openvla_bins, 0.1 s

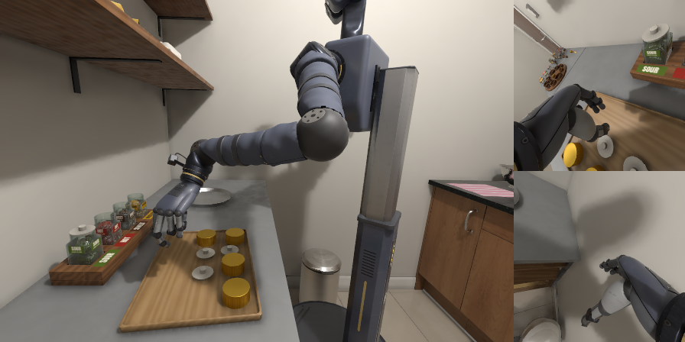R 232 -129 1392, -3 98 22, -78 -16 61, 96, tips 15 -12 123, 21 106 124, 4 106 125, -13 107 122, -28 104 102. L -206 160 559, -3 97 22, 50 -18 85, 28, tips 15 -25 125, 24 -68 126, 7 -68 126, -10 -40 66, -21 -40 59. Base. Camera 395, 2 -98 -22

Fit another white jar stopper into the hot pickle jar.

128 128 128 128 128 128 255 128 128 128 128 128 128 128 128 128 128 128 128 128 128 128 141 137 129 128 128 128 75 128 128 128 128 128 128 128 128 128 128 128 128 128 129 129 128 128 128
